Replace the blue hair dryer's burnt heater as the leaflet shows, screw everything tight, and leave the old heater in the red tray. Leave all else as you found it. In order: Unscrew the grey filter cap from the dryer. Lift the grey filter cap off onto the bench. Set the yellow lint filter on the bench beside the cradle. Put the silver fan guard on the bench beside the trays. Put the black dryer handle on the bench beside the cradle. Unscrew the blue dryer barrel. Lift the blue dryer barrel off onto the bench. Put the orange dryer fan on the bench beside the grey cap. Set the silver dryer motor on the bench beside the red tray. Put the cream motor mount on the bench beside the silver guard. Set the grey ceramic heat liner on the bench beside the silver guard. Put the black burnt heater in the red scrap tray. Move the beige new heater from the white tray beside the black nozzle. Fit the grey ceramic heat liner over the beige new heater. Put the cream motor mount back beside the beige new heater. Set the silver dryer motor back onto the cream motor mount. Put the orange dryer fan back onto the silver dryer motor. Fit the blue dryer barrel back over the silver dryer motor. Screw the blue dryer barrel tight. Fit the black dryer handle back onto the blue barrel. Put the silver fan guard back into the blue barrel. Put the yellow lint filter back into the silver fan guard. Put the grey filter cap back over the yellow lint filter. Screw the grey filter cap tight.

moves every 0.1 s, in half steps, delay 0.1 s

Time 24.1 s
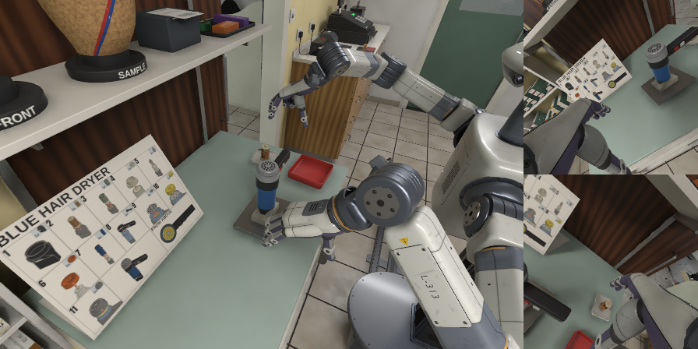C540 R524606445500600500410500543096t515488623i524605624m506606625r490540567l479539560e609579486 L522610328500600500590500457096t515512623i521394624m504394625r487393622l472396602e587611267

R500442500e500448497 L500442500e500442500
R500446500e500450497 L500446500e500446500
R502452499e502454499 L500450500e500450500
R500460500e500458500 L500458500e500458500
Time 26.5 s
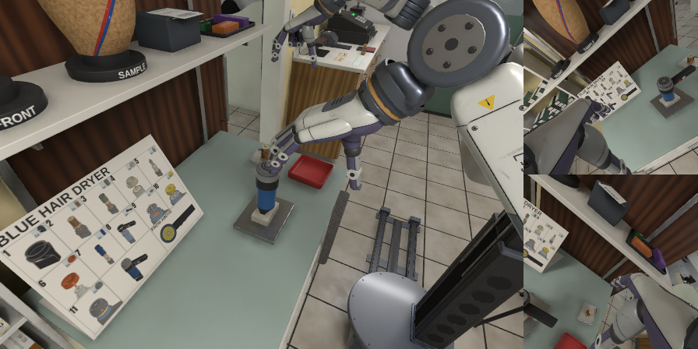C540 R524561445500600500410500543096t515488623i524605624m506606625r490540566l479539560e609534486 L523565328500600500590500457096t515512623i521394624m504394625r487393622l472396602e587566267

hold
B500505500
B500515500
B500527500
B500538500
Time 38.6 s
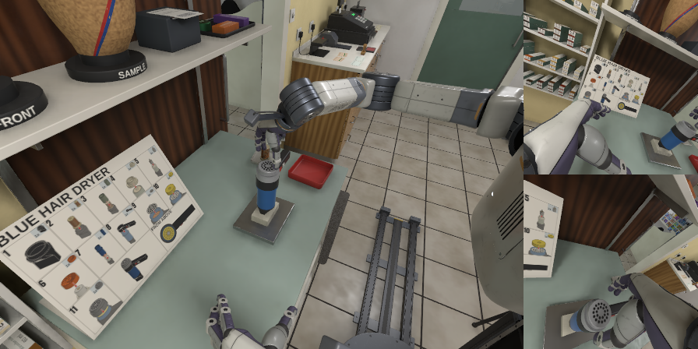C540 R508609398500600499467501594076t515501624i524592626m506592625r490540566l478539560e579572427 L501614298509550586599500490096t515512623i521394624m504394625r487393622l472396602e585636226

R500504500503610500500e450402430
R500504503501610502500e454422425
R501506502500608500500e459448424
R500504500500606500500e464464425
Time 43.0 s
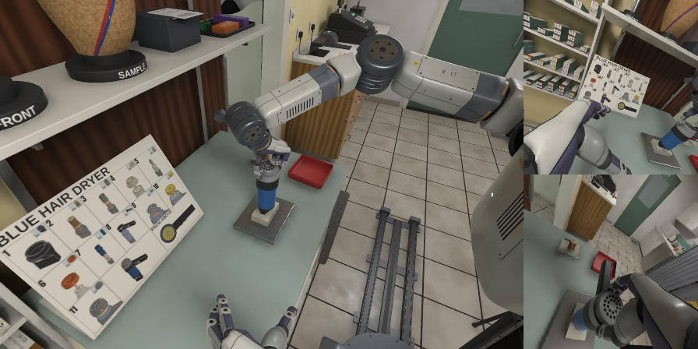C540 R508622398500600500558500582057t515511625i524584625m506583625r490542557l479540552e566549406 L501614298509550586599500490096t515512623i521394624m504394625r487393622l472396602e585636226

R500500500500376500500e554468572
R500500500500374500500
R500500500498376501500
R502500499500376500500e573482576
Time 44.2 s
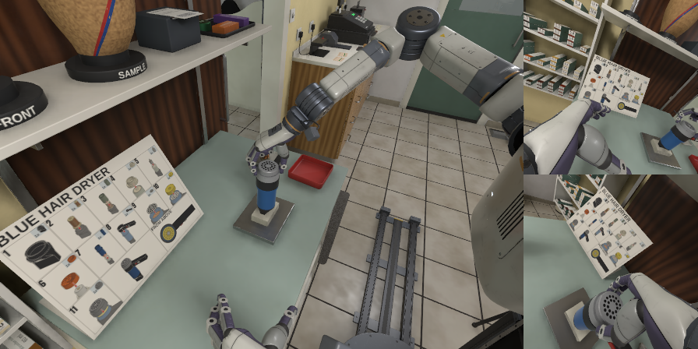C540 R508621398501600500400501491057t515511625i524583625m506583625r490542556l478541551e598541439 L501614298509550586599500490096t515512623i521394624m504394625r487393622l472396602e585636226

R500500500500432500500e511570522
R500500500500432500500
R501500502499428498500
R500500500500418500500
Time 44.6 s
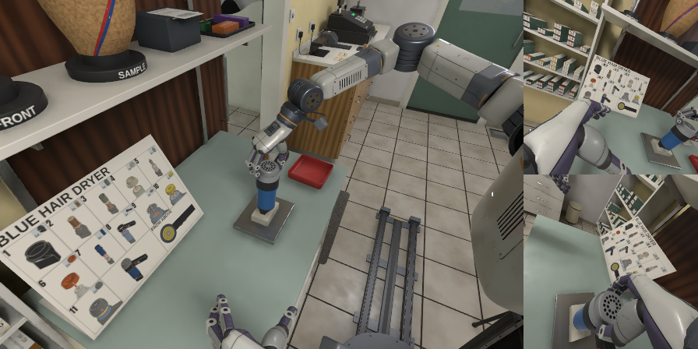C540 R508621398500600500414501449057t515511625i524583625m506583625r490542556l478541551e600552443 L501614298509550586599500490096t515512623i521394624m504394625r487393622l472396602e585636226

R499500498500406500500
R499500498500396500500
R499500498500386500500e417532441
R500500500500380500500
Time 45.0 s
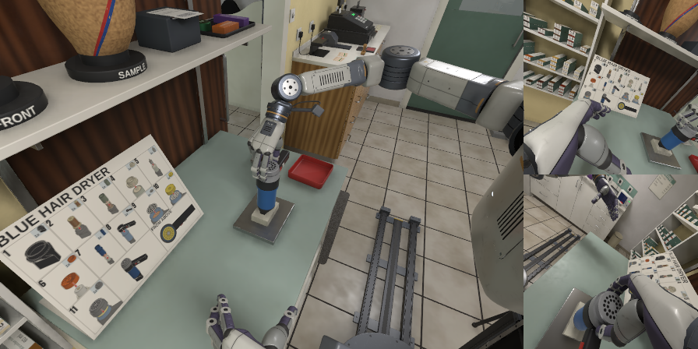C540 R508621398501600500456500410057t515511625i524583625m506583625r490542556l478541551e594564440 L501614298509550586599500490096t515512623i521394624m504394625r487393622l472396602e585636226

R500500497500382500500t504551481i497473495m500473492r500501499l500501500
R500500497500396500500
R502500499502414499500e426494415
R502498499502442499500t502528495i498486499m500486497
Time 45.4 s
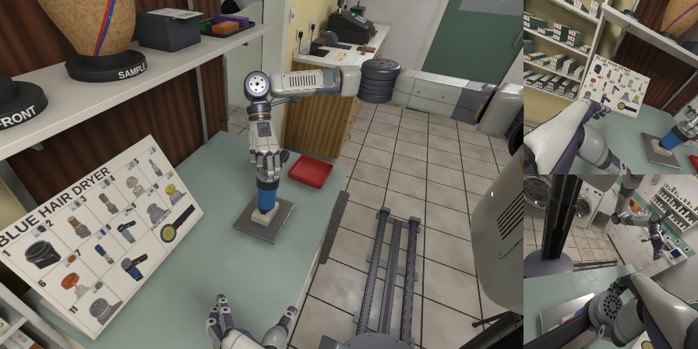C540 R508621398500600499530499405057t515511624i524583625m506583625r490543556l478542551e577567425 L501614298509550586599500490096t515512623i521394624m504394625r487393622l472396602e585636226

R502498499502470499500t500500501i501500500m499500500r500499500l500499500
R501500502t500498500i500502500m500502500
Rt499497500i500504500m500504500
Rt500489499i500511500m500511500r500499502l501500501
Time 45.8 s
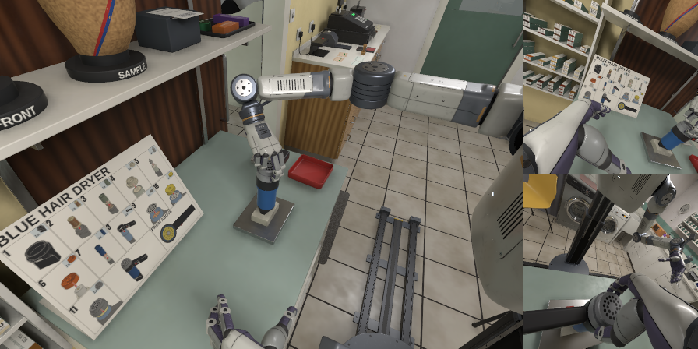C540 R508621398500600499554499416061t516508625i524584625m506584625r490542556l477541551e571566417 L501614298509550586599500490096t515512623i521394624m504394625r487393622l472396602e585636226

Rt499490499i500511500m500512500r500499503l502498503
Rt500495500i500504500m500506500r500499507l501499505
Rt500502500i499497500m501498500r500499506l500499503
Rl500500502
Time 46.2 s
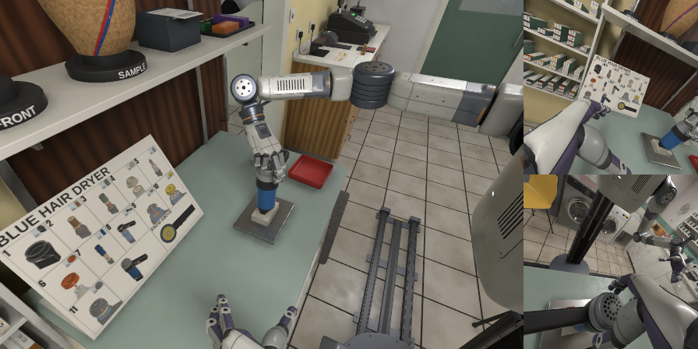C540 R508621398500600499553499416082t515499624i524595626m506595625r490541559l479539554e571566417 L501614298509550586599500490096t515512623i521394624m504394625r487393622l472396602e585636226

Rt500503500r500500502l500500503
Rr500500502
Rt500501500r500500502
Rr500500502l501500502
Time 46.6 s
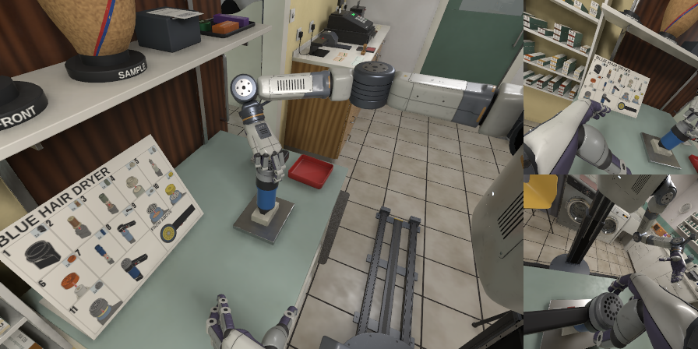C540 R508621398500600500553499415074t515502624i523591626m507591626r490540564l478539558e571566417 L501614298509550586599500490096t515512623i521394624m504394625r487393622l472396602e585636226

hold
hold
R500500500501524502500
R500500500503552500500
R501500502501584502500e569498584
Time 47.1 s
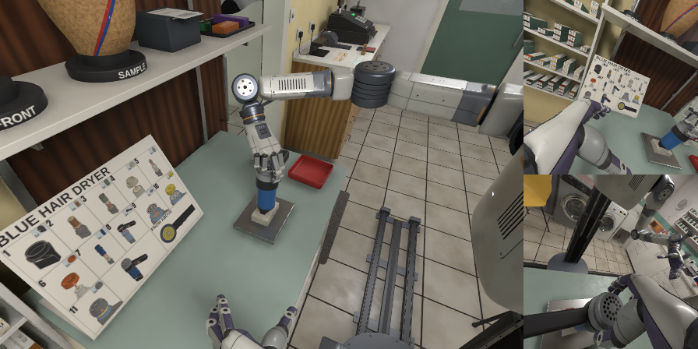C540 R508621398500600500546500411073t515503624i523591626m507591626r490540566l479539559e572566418 L501614298509550586599500490096t515512623i521394624m504394625r487393622l472396602e585636226

R501500502500606500500
R501498502498618501500e600484593
R500498500498622501500
R500498500500614503500
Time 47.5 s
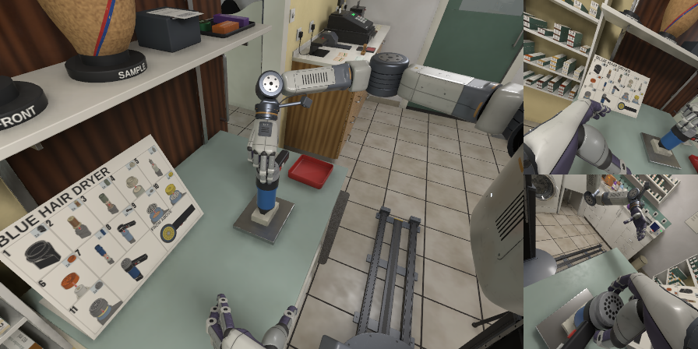C540 R508621398501600501479501402073t515503624i523591626m507591626r490540566l479539559e586565434 L501614298509550586599500490096t515512623i521394624m504394625r487393622l472396602e585637226

R500498497500602503500e562448539
R499498498500592503500
R500500500498582501500e525426507
R500500500498574501500
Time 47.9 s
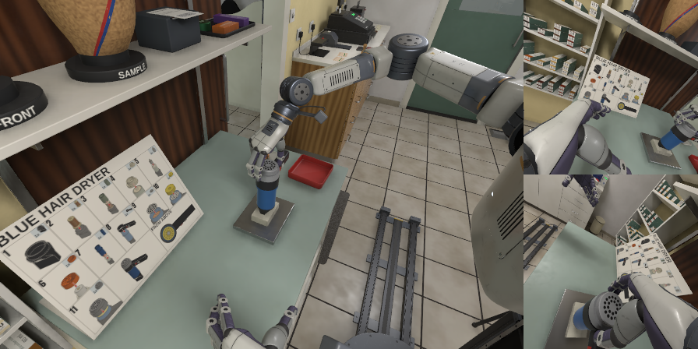C540 R508621398501600501423501437073t515503624i523591626m507591626r490540566l479539559e599556443 L501614298509550586599500490096t515512623i521394624m504394625r487393622l472396602e585636226

R500498500498570501500
R500500497500570500500e499462491
R502500499500570500500e496502498
R500500500500572500500
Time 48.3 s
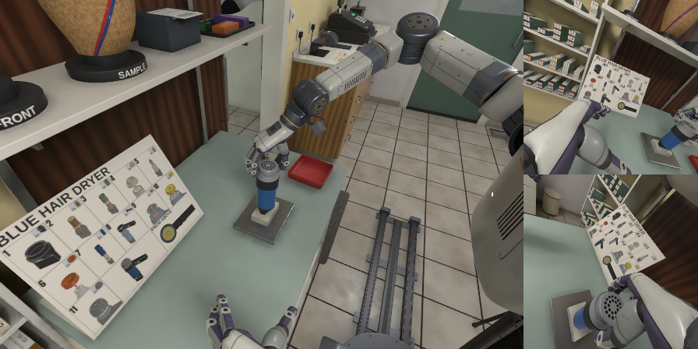C540 R508621398501600501403501478073t515503624i523591626m507591626r490540566l479539559e600544441 L501614298509550586599500490096t515512623i521394624m504394625r487393622l472396602e585636226

R497500502500580503500
R496498501501594502500
R497498500501608502500e438498458
R498498497500618500500
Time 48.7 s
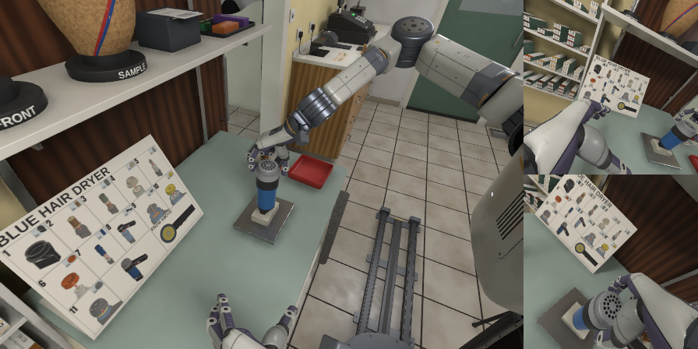C540 R508621398500600500406500533073t515503624i523591626m507591626r490540566l479539559e596546439 L501614298509550586599500490096t515512623i521394624m504394625r487393622l472396602e585636226

R499502498500622500500e418502433
R500502500500624500500
R498500501502624499500e423512422
R500502500502624499500
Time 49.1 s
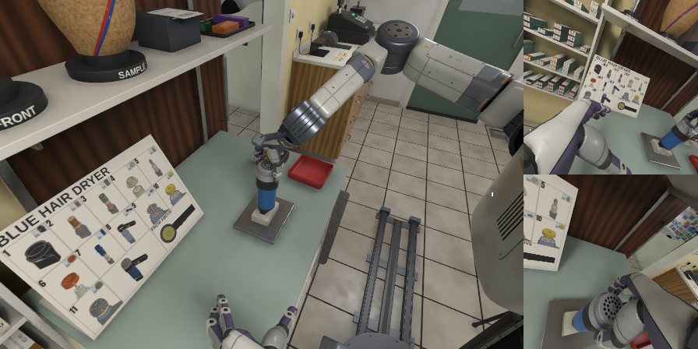C540 R508621398499600500458500591073t515503624i523591626m507591626r490540566l479539559e582547428 L501614298509550586599500490096t515512623i521394624m504394625r487393622l472396602e585636226

R500500497499626498500
R502502499499626498500e445540429
R502502499499624498500e451526427
R500502500500618500500e462514432
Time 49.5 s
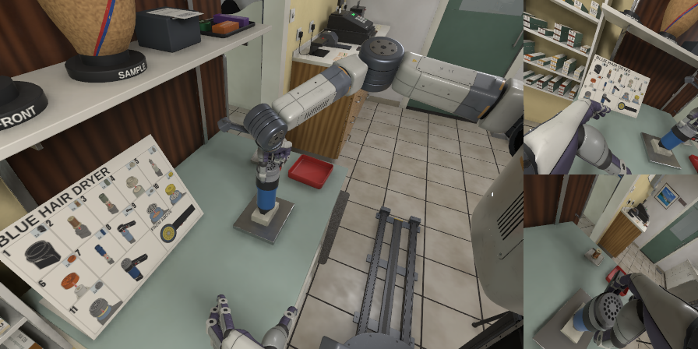C540 R508621398500600500539500592073t515503624i523591626m507591626r490540566l479539559e570553414 L501614298509550586599500490096t515512623i521394624m504394625r487393622l472396602e585636226

R502500499500610500500e469508439
R500498500500592500500
R500498500500568500500t500506500i500494500m500493500e483508466
R500500500500540500500i500489500m500489500
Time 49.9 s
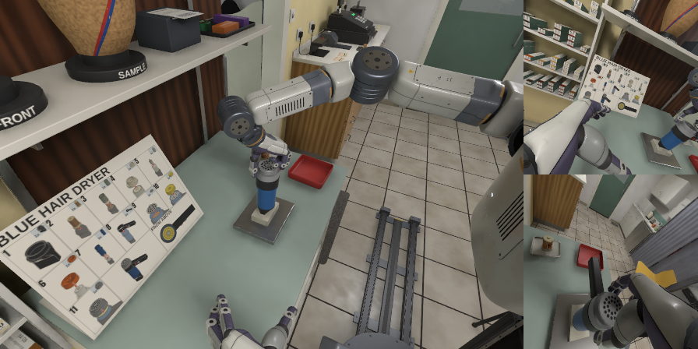C540 R508621398500600500588500547073t515503624i523591626m507591626r490540566l479539559e563555402 L501614298509550586599500490096t515512623i521394624m504394625r487393622l472396602e585636226

R498500501t500506500m500494500
Rt500505500i500496500
R500500500t500513500i500497500m499495499
Rt502533495i499487498m499485496r500500497l500500498
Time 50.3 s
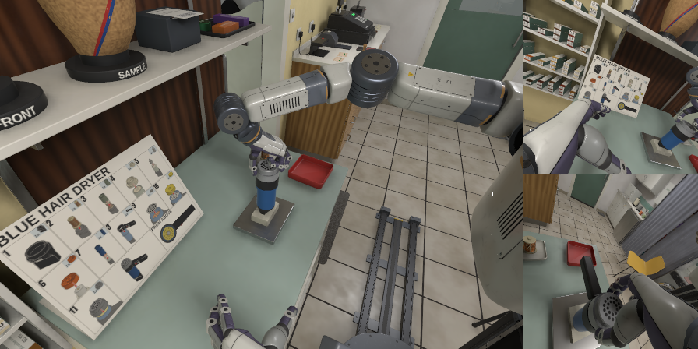C540 R508621398500600500593500536062t515507624i524583626m507584626r490540566l479539559e562556400 L501614298509550586599500490096t515512623i521394624m504394625r487393622l472396602e585636226

Rt504549486i498476496m499475493
Rt505552483i498474495m499473492r500500497l501500497
R500500500500494500500t505552482i498472494m499472491r500500497
R500500500500472500500t504548484i498474495m500473492r500500497l501501498
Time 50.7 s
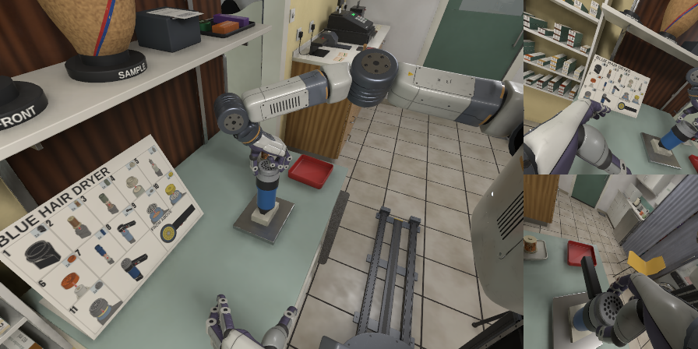C540 R508621398500600500593500536057t515511624i524583625m506583625r490540563l479539557e562556400 L501614298509550586599500490096t515512623i521394624m504394625r487393622l472396602e585636226

R500500500500444500500t503541489i498479497m500478495r500500497l500500498
R501500502502414499500t501533493i498483498m500482496r500500497l500500498e518454526
R501500502502396499500t501524497i499487499m500486498l500500498
R501500502502382499500t500517498i499491499m501490498r500501497l500501498e533440543
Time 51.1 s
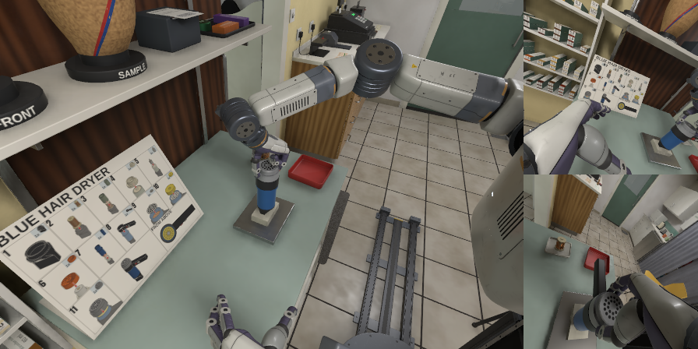C540 R508621398500600500571500571058t516510624i523583625m506583625r490540559l479540554e564552403 L501614298509550586599500490096t515512623i521394624m504394625r487393622l472396602e585636226

R500500500499378498500t499513499i500493500m501492499l500501498
R500500500499376498500t499511499i499495499m500494499l500501498e551464569
R500500500500376500500t500518498i499492499m500490498r500501499l500501499
R502500499500378500500t501530495i499486498m500485497r499502500
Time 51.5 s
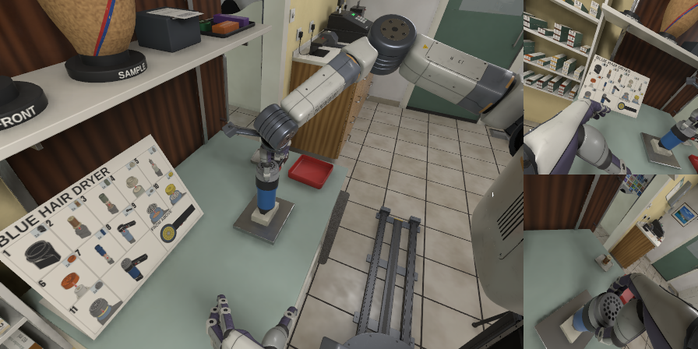C540 R508621398500600500498500600060t516509624i524583625m506583625r490541557l478541552e571542413 L501614298509550586599500490096t515512623i521394624m504394625r487393622l472396602e585636226

R502500499500378500500t503544488i498478497m500478494
R502500499500376500500t503546487i498477497m500476494r500501500e577486575
R500500500500376500500r500501499
R500500500500380500500t502541489i498478496m500478494
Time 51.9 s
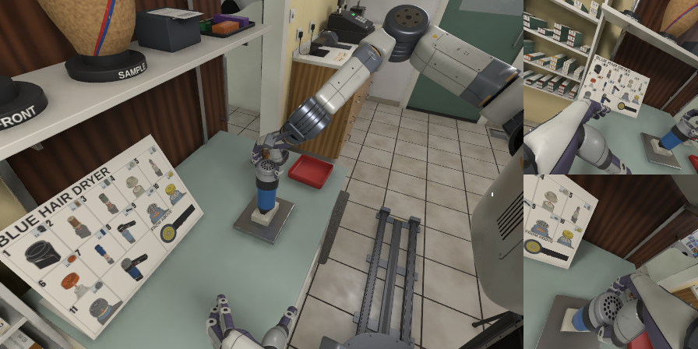C540 R508621398500600500425500566058t516510624i524583625m506583625r490543557l478542552e584539428 L501614298509550586599500490096t515512623i521394624m504394625r487393622l472396602e585636226

R500500500500386500500t501535493i498482498m500481496l500500499e566506551
R500500500500400500500t500526496i499486499m500485497r500500499
R501500502499420498500t499519498i499490499m500489498
R498500501499430498500t499514499i499493500m500491499
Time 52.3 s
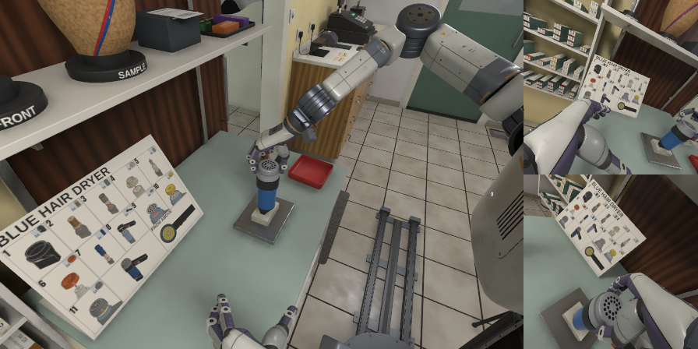C540 R508620398500600501400500501058t516510624i524583626m507583625r490543556l478542551e597539438 L501614298509550586599500490096t515512623i521394624m504394625r487393622l472396602e585636226

R498500501499434498500t499511499i499494499m500493499
R498500501500432500500t500516499i499493500m500491499e512564524
R500500503500430500500t500526497i499488499m500487498r500500501l501500501e514592527
R500500503500430500500t502540491i498481497m500480495e503602518
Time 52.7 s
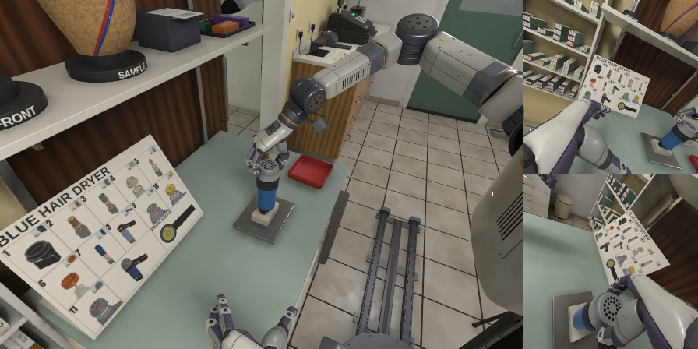C540 R508620398500600501409501458059t515509624i524583625m506583625r490543556l478542551e600545441 L501614298509550586599500490096t515512623i521394624m504394625r487393622l472396602e585636226

R501500502500424500500t503548486i498476496m499476493
R500500500500414500500t503547486
R500500500500404500500t502544488i498478497m500477494r500500499
R500500500500392500500t502539490i498480497m500479495l500500499e424532451
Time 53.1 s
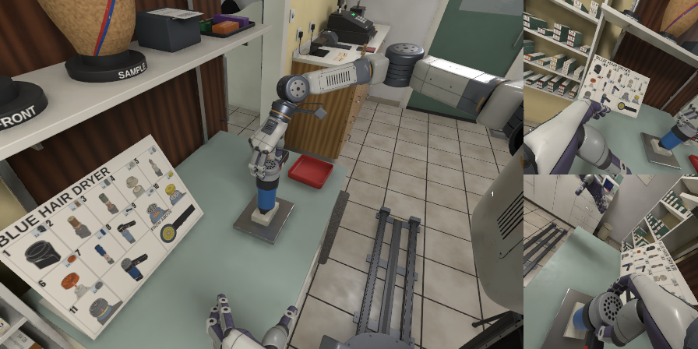C540 R508620398500600501442500419057t516510625i524582625m506583625r490543557l479542552e598561443 L501614298509550586599500490096t515512623i521394624m504394625r487393622l472396602e585636226

R500500500500384500500t501533493i499484498m500483496
R499500498502380499500t500524497i499488499m500487498
R499500498502384499500t499518498i499491499m501490498
R499500498502404499500t499513499i499493500m501492499e419494410
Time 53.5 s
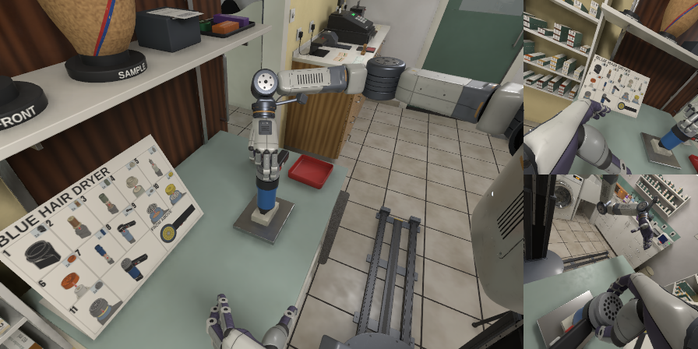C540 R508620398500600500513500401058t516510625i524583626m506583626r490543556l478542551e583567431 L501614298509550586599500490096t515512623i521394624m504394625r487393622l472396602e585636226

R500500500502426499500t499509499i499495500m500494499
R501500502502458499500t500504500i500499500m500498500
Rt501500500i500501500m499501500
R501500502503496500500t500498500i500503500m500504500
